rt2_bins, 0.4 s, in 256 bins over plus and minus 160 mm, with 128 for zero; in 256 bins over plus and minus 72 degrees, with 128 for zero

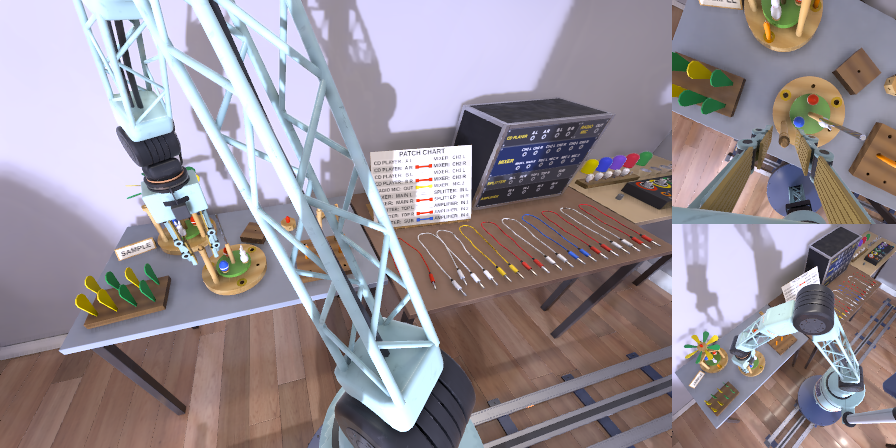R 674 -34 165, 1 -1 -100, -34 -94 0, 46. Base. Camera 33 143 721, 48 -60 -64, -78 -62 0

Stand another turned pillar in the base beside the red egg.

0 128 128 138 128 128 128 189 128 128 128
